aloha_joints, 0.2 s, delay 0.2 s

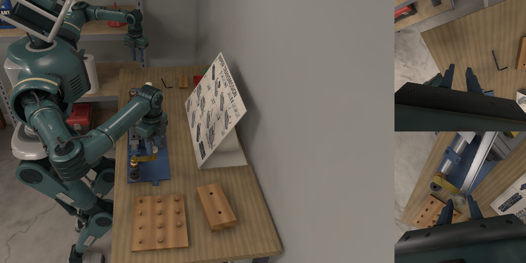R joints 101 67 -91 117 -83 97 -91, 394 -296 138, 0 -1 -100, 64 77 0, 33. L joints 89 87 -81 122 94 -96 -84, 340 381 112, 0 0 -100, 87 -50 0, 27. Torso joints 369. Base. Camera 395 -1144 928, 13 75 -65, 99 -14 4
[1.548, 1.519, -1.419, 2.136, 1.639, -1.680, -1.474, 0.25, 1.756, 1.178, -1.580, 2.034, -1.441, 1.687, -1.590, 0.30, 0.369, 0.000, 0.000, 0.000]

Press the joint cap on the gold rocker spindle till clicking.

[1.548, 1.519, -1.419, 2.136, 1.639, -1.680, -1.474, 0.25, 1.773, 1.173, -1.566, 2.027, -1.422, 1.711, -1.590, 0.30, 0.369, 0.000, 0.000, 0.000]
